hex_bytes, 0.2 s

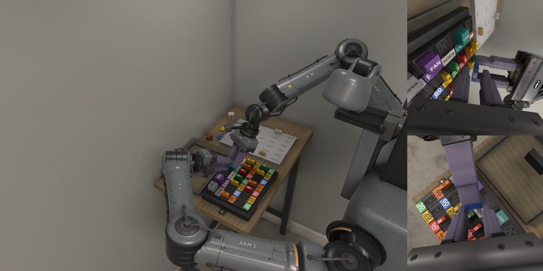R 59 823 827, -42 88 -22, -46 0 89, 28. L 28 815 809, 79 47 40, 42 -88 22, 22. Base. Camera 948, -4 64 77, 100 7 0

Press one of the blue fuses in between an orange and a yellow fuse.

800800800800800800BE38027FD855800800800C4E800800800
